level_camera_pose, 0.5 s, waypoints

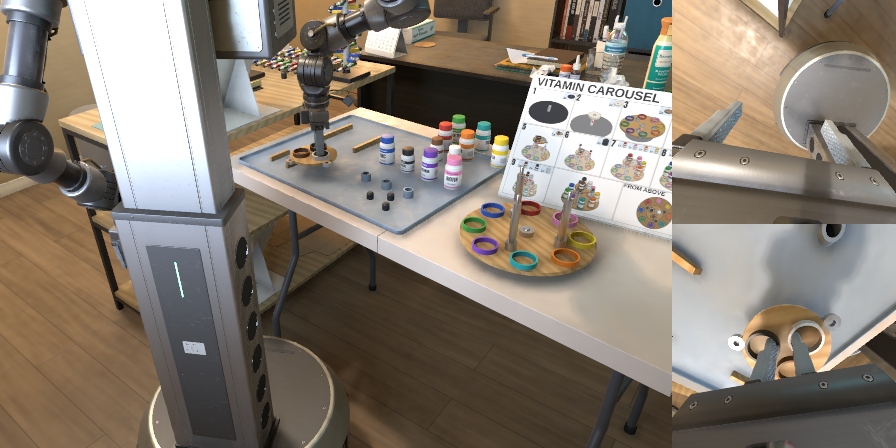R -64 583 1372, 0 100 0, 15 0 -99, 22. L -507 789 1140, 4 100 8, 95 -2 -30, 110. Base. Camera 1373, -2 51 86, 100 3 0
R484646593500600500515500401022 L373697535504600508595498470110 B500500500

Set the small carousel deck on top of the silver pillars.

R521634559500600499524499403012
